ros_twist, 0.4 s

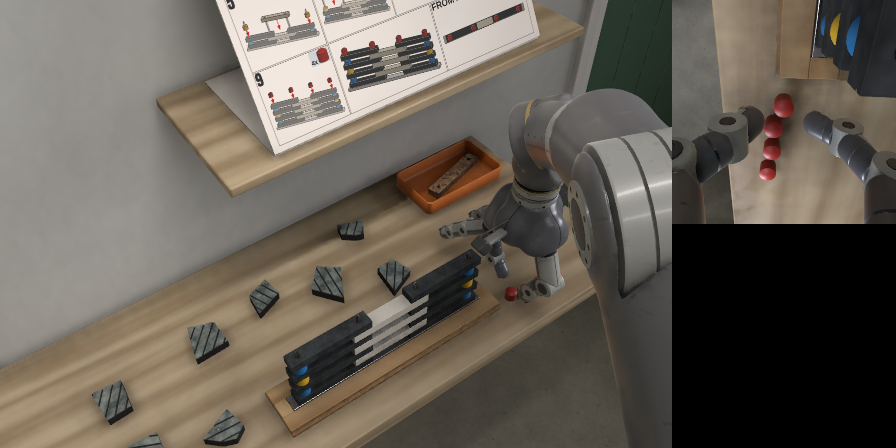R 667 -80 46, 2 1 -100, 92 40 2, 29, tips 0 -27 176, 30 125 157, 0 25 178, -30 124 157. Base. Camera 64 249 847, 69 -7 -72, -17 -98 -6

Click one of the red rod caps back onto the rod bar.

twist: {linear: {x: 0.002, y: 0.001, z: -0.038}, angular: {x: 0.00, y: 0.00, z: 0.00}}
gripper: {position: 0.019}
thumb: {thumb_x: 0.000, thumb_y: 0.015, thumb_z: 0.000}
index: {index_x: 0.000, index_y: 0.000, index_z: 0.000}
middle: {middle_x: 0.000, middle_y: -0.011, middle_z: 0.000}
ring: {ring_x: 0.000, ring_y: 0.000, ring_z: 0.000}
cmd_vel: {linear: {x: 0.000, y: 0.000}, angular: {z: 0.000}}
